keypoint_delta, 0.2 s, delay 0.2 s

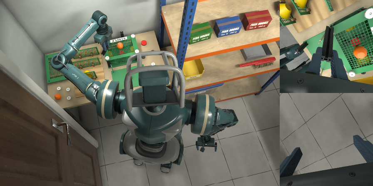R 382 1770 303, 19 92 -33, -96 24 12, 110. L -260 1183 794, -1 98 -19, 49 17 85, 19. Base. Camera 2205, -5 92 39, 100 5 0

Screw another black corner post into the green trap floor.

R500500500 L498508486526483435511490477 B500500500
